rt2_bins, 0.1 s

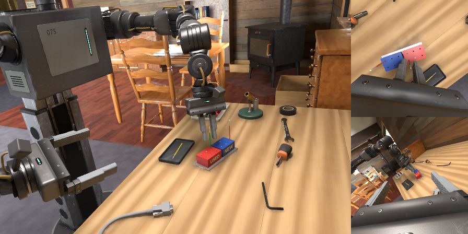R 563 -319 197, 31 95 -7, 90 -31 -31, 110. L 649 21 78, 18 -18 -97, -71 -71 0, 18. Camera 968 -612 460, -52 75 -40, 84 53 -10

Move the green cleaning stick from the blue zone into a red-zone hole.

0 128 128 128 128 128 128 0 125 130 141 126 129 128 214
